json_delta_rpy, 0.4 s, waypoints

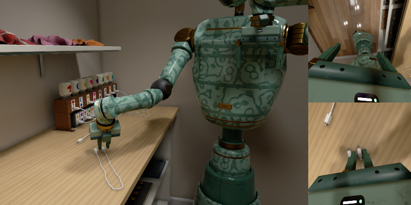R 505 -370 26, -28 -41 -87, -83 56 0, 21. L 295 141 358, 0 0 -100, 0 -100 0, 110. Base. Camera 1132 300 412, -81 -55 -22, -56 83 0

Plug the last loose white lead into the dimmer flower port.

{"right": {"position": {"x": 0.9, "y": 0.0, "z": -9.0}, "rotation": {"roll": 0.1, "pitch": -0.1, "yaw": 0.0}}, "left": {"position": {"x": 0.1, "y": 0.1, "z": 0.0}}, "base": {"forward": 0.1, "left": -0.1, "turn_left": 0.0}}
